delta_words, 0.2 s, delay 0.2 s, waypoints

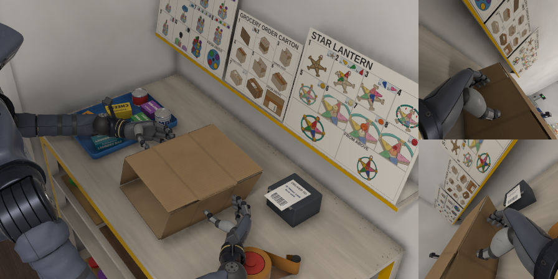R 38 1048 1028, -55 1 84, 84 0 55, 75, tips 15 2 125, 21 92 125, 4 91 125, -13 92 122, -27 90 109. L -154 1062 1326, 55 1 -84, -84 1 -55, 74, tips 15 -2 125, 21 -91 126, 4 -92 125, -12 -93 122, -28 -94 107. Base. Camera 1993, 0 62 78, 100 0 0

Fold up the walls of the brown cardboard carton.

R down 2 away 1 tipaway 0 open 1t500500500i500500500m500500500r500501500l499503500 L left 1 down 2 near 3 tipaway 0 open 1t500500500i500500500m500499500r500500500l500501500 B500500500
